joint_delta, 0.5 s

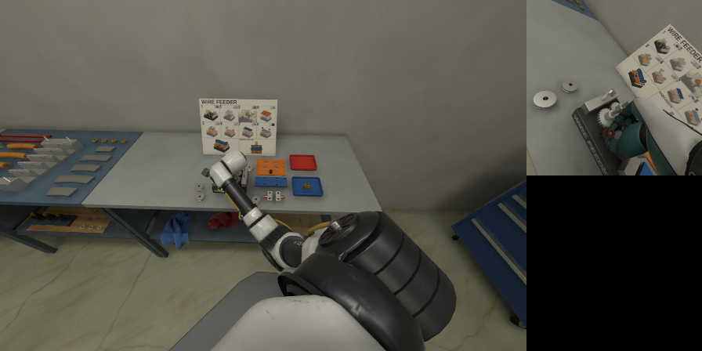R joints 21 7 90 -4 -75 17, 552 -304 65, 0 0 -100, 95 -30 0, 5, tips 15 32 124, 15 61 126, 6 44 74, -10 40 66, -21 39 60. Torso joints 432. Base. Head -43 47. Camera 52 -57 675, 50 -46 -73, -68 -74 0

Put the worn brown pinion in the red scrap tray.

R507502522503472498495t501507498i502494497m500500495r500500495l501500495 B500500500
